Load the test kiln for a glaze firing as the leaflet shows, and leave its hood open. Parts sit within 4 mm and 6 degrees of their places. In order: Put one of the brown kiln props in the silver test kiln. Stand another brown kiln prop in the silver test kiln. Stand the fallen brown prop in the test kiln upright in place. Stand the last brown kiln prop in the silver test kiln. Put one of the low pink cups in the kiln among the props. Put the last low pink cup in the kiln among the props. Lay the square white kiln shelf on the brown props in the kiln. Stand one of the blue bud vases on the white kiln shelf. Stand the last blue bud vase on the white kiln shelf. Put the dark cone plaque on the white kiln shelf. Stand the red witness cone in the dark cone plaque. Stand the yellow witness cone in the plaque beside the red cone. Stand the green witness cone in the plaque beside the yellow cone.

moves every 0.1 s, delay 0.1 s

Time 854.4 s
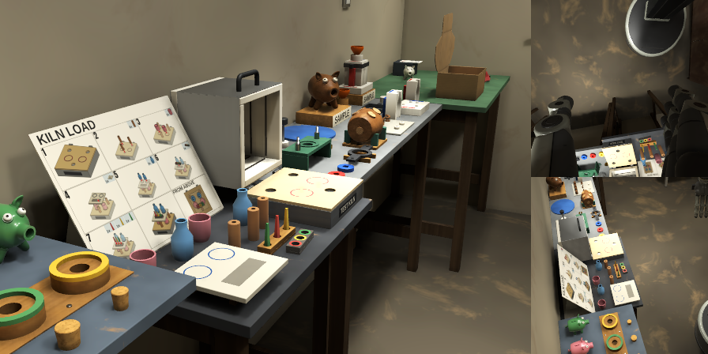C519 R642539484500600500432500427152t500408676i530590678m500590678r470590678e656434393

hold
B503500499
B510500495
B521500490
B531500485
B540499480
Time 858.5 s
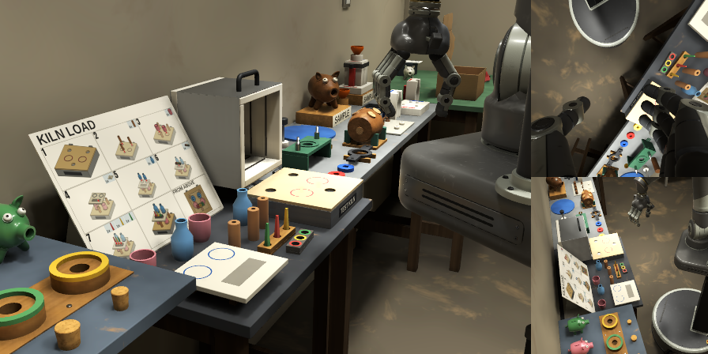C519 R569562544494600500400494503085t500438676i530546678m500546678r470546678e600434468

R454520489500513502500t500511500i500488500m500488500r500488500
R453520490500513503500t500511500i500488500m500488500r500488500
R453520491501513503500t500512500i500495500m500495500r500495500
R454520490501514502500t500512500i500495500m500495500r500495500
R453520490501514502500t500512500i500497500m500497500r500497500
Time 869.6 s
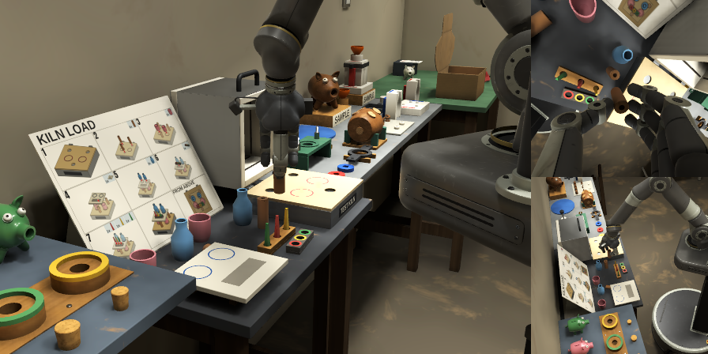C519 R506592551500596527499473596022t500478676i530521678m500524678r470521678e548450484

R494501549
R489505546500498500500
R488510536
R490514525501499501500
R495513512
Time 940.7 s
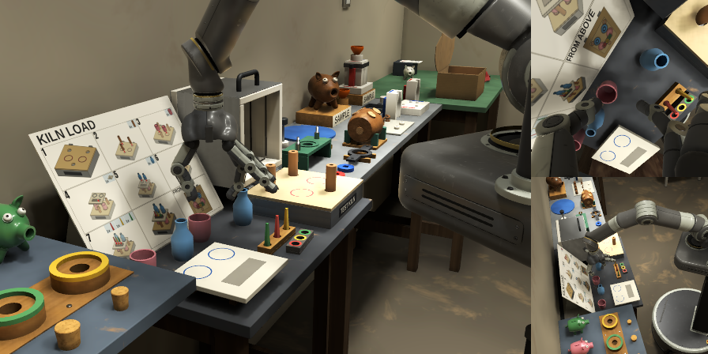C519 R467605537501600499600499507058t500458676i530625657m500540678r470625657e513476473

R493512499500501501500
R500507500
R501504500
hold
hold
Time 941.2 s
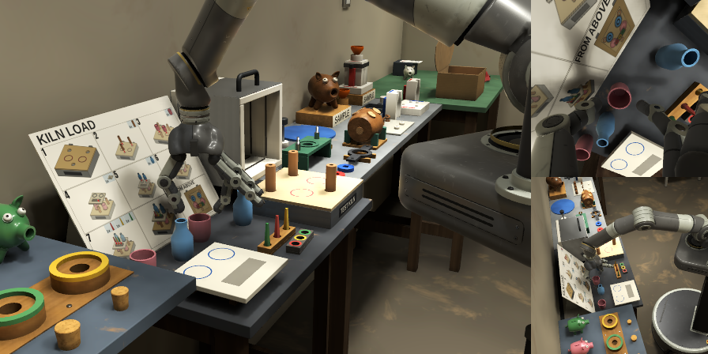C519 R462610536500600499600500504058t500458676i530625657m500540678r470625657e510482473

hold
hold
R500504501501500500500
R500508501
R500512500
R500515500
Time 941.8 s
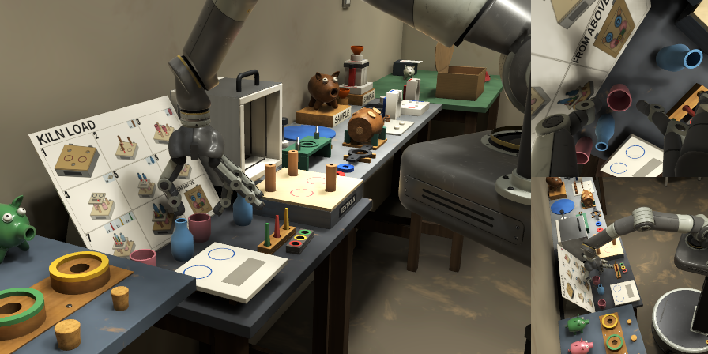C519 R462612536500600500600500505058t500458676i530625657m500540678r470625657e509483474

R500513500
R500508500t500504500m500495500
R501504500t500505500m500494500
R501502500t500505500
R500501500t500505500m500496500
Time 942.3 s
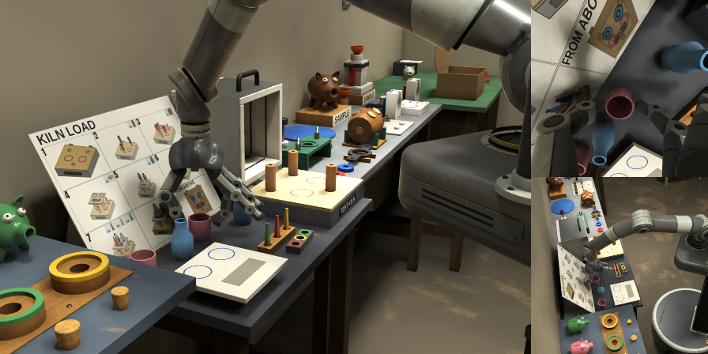C519 R462618536500600500600500505053t500460676i530625657m500536679r470625657e508486475

Rt500502500i500499501m500496499
R500500500t500504499i500495504m500493498r500496503
Rt500504499i500493506m500493498r500493506
Ri500493506r500493506
Ri500492506r500492506
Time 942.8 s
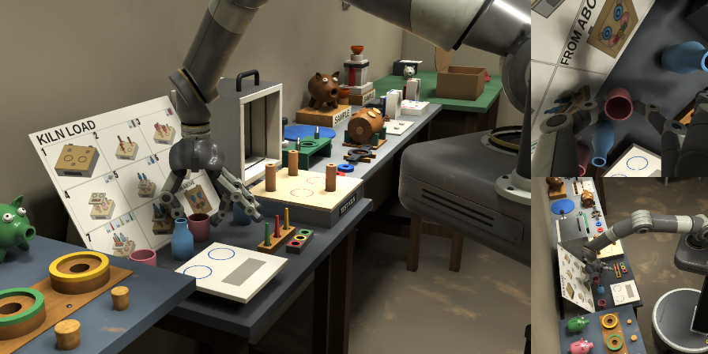C519 R462618536500600500600500505044t500464676i530620661m500531678r470620661e508487475

Ri500492506
Rr500495503
Ri500494504r500494504
Rr500494504
R500499500r500494504
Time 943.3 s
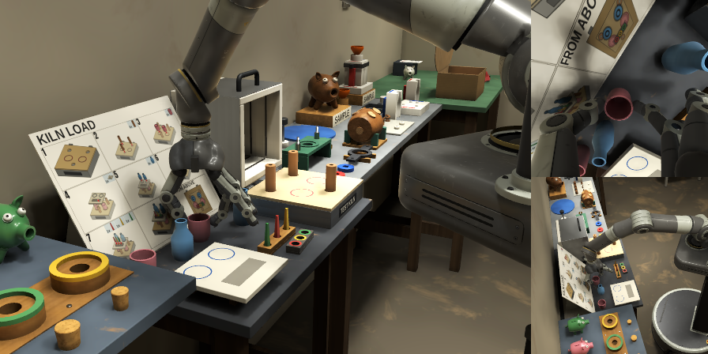C519 R462618536500600500600500505044t500464676i530610668m500531678r470610668e508487475

R500494500i500497502
R501486500
R504473501
R509462504
R518458507
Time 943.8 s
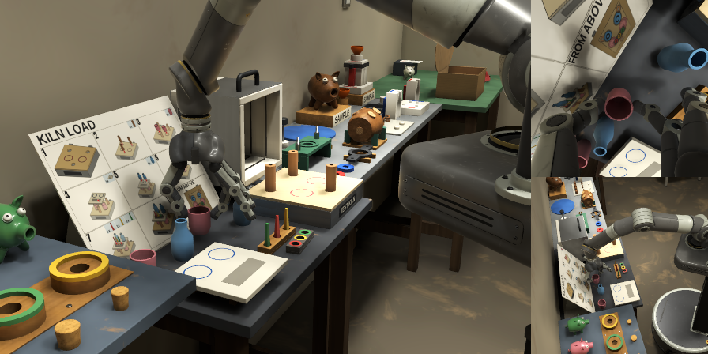C519 R463612536500600500600500505044t500464676i530607671m500531678r470606671e510482473

R527460510
R535466515
R540472518
R542478520
R543482522
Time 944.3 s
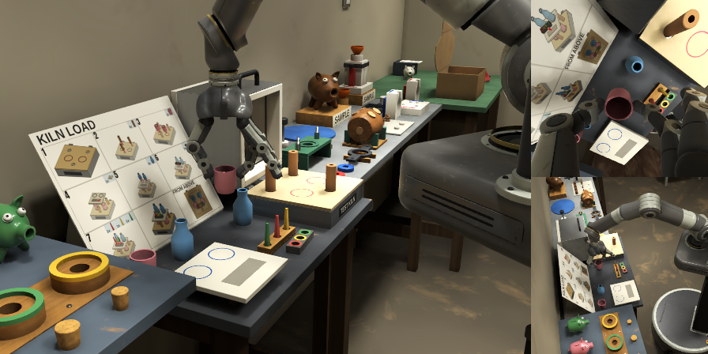C519 R479592543499600501600501505044t500464676i530606671m500531678r470606671e521466473

R544487525500501499500
R544491528
R542494530
R541497532
R538500535
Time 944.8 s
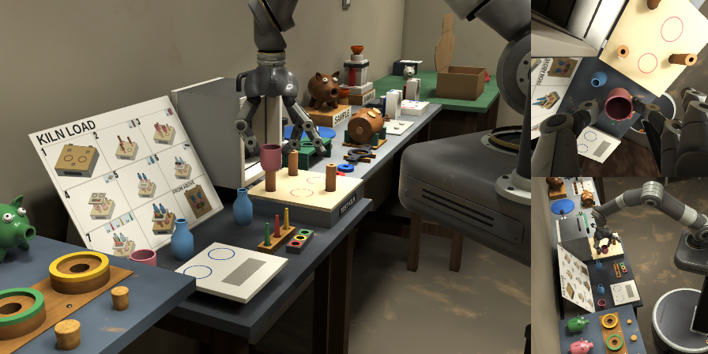C519 R505585559500600500600500504044t500464676i530606671m500531678r470606671e533460483

R536503538
R533507540
R530510542
R526515542
R522520540
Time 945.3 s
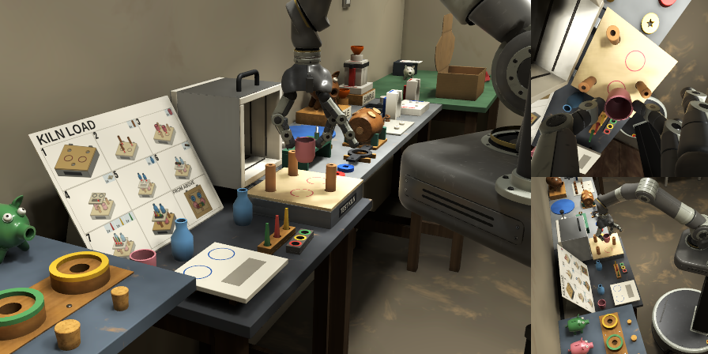C519 R522588578500600500600500504044t500464676i530606671m500531678r470606671e537466496

R516524532
R510524522
R504519510501500500500
R500513502
R499507500
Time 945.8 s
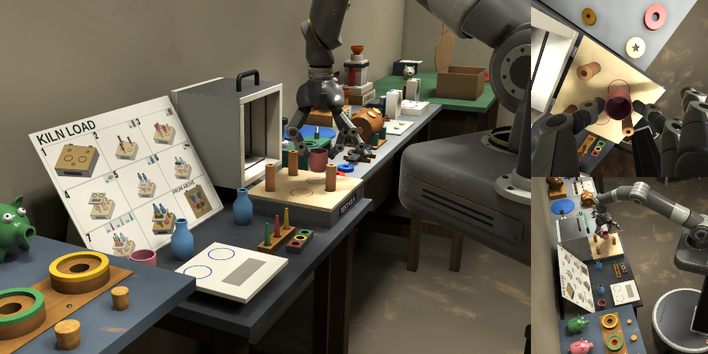C519 R530600594500600500600500504044t500464676i530606671m500531678r470606671e539479510

R500503500
R500501500
hold
hold
R500501500
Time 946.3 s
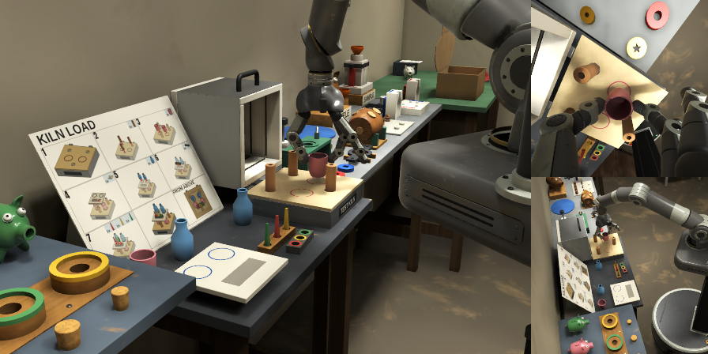C519 R530602594500600500600500504044t500464676i530606671m500531678r470606671e539480510

R500504500
R500506501
R500508501m500496500
R500507500t500501500m500499500
R500505500t500499500m500501500
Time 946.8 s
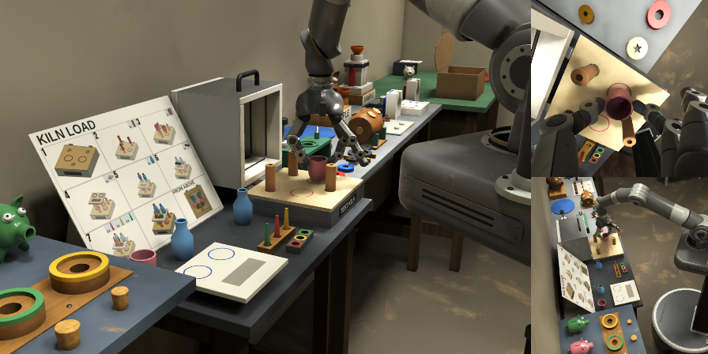C519 R530605594500600500600500504044t500464676i530606671m500531678r470606671e539482511

Rt500497500m500502500
R500501500t500496500m500503500
Rt500495500m500504500
Ri500509494m500506500r500509494
Ri500513490r500514490
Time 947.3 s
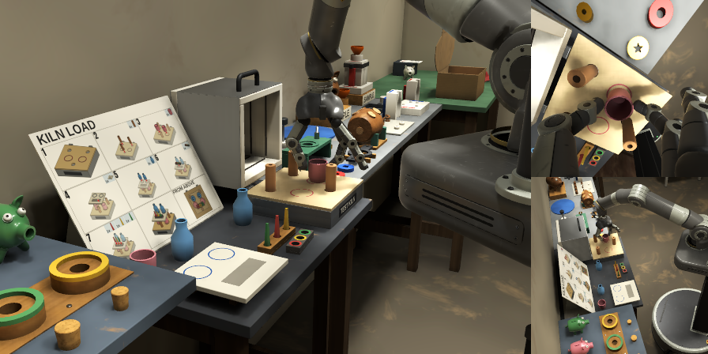C519 R530606594500600500600500504051t500461676i530606671m500535678r470606671e539483512

Ri500513490r500515489
R500499500i500510492m500502500r500510492
R500494500i500507495r500506495
R499487499
R497480496i500502498r500502498
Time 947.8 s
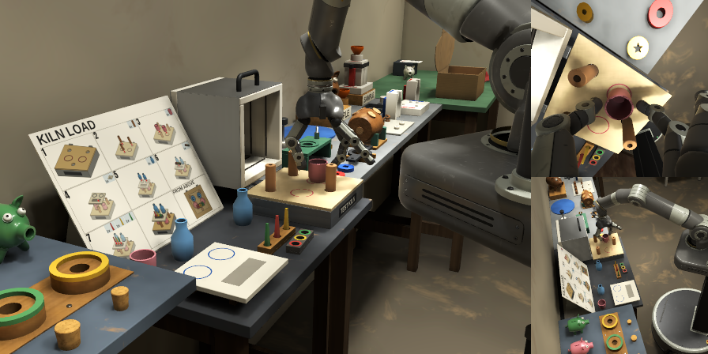C519 R530605594500600500600500504058t500459676i530622659m500540678r470622659e539482511

R493477492500501500500
R484480481500502500500r500501499
R474487470499503500500
R467492463499504500500
R466496461500504499500
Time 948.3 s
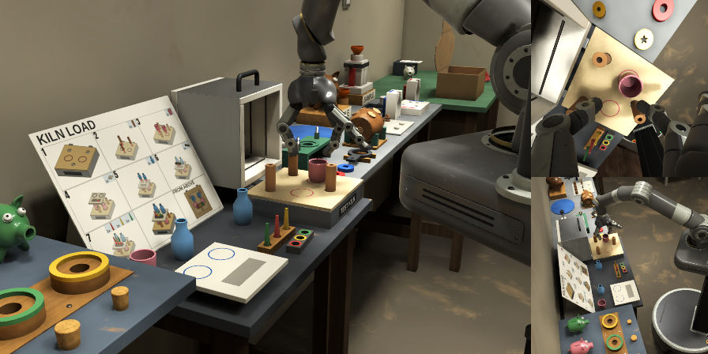C519 R522595586500600500600500501058t500458676i530624657m500540678r470624657e536473503

R467499461500504499500
R466500461499503500500
R466501461499503500500
R466502461500504500500e489493476
R466503461500504500500e489495476
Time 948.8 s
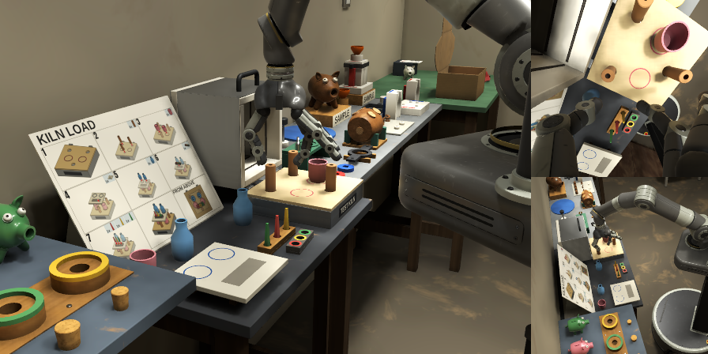C519 R503594564500600500600500494058t500458676i530624657m500540678r470625657e527468487

R466503461499503500500
R466504461499503500500
R466504461500504500500
R466505461500504500500
R466506462500503500500
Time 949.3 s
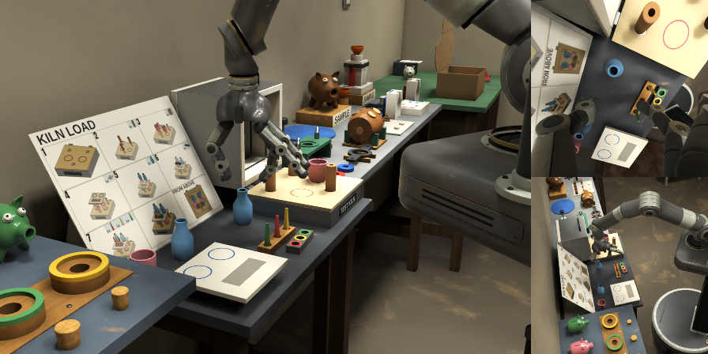C519 R484596542500600500599500486058t500458676i530624657m500540678r470625657e520467473

R466506462500503500500
R467506462500504501500
R467507462500504501500
R466507462499503500500
R466508461499503500500
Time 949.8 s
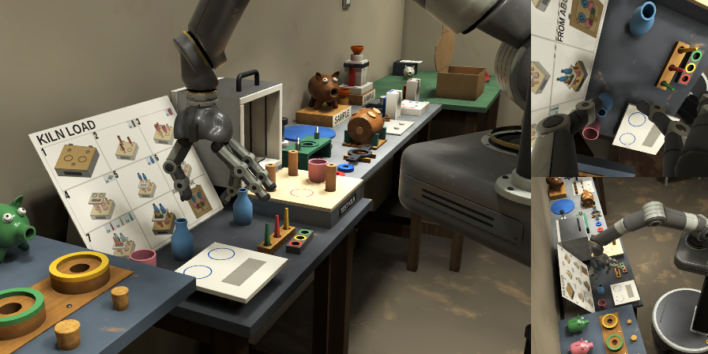C519 R463600519500600501598500478058t500458676i530624657m500540678r470625657e511471456

R467509461500503500500
R467510462500503501500
R468511463500504501500
R473512469500503500500
R479512476500502500500
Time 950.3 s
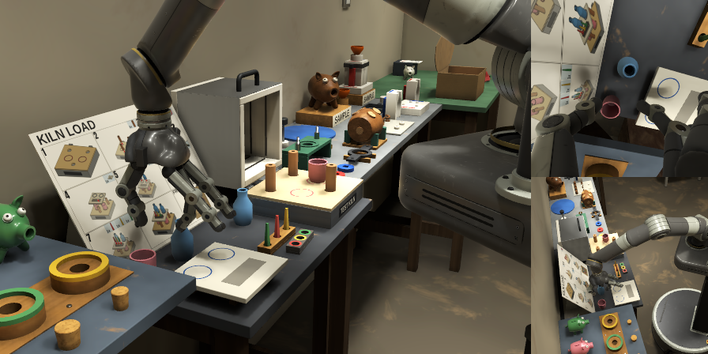C519 R447605500500600500596500472058t500458676i530624657m500540678r470625657e506478446

R488511486
R496510495
R499506499
R500504500
hold
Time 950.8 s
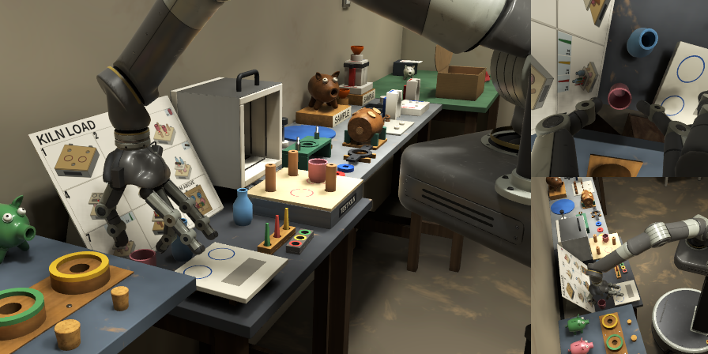C519 R440611493501600500595500470058t500458676i530624657m500540678r470625657e503484443

hold
hold
hold
R501503501500501501500
R501507501
R501511501
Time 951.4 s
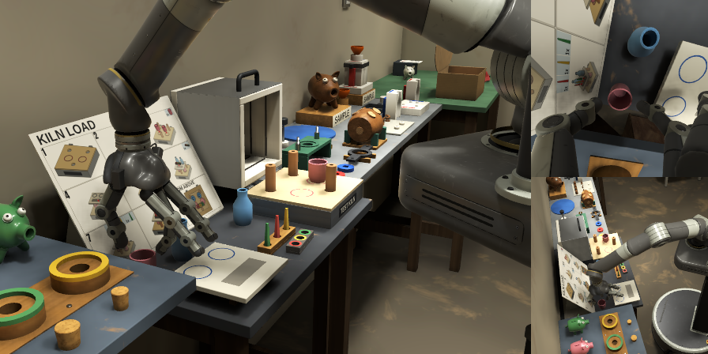C519 R440612493500600500595500470058t500458676i530624657m500540678r470625657e503484443

R500514500
R500512500
R501508500t500504500m500496500
R500504500t500505500m500495500
R500502500m500495500
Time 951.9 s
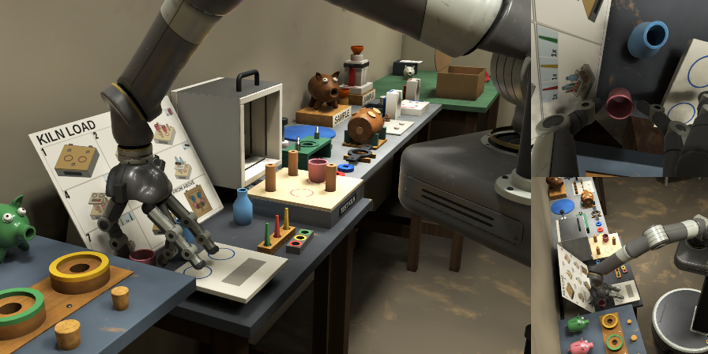C519 R441618493500600500595500470057t500459676i530624657m500539678r470625657e501487444

Rt500505500m500495500
Rt500503499i500499501m500496499r500499501
Rt500503500i500501500m500497500r500501500
Ri500500501m500497500r500499501
Rt500503500i500494505m500494499r500494505
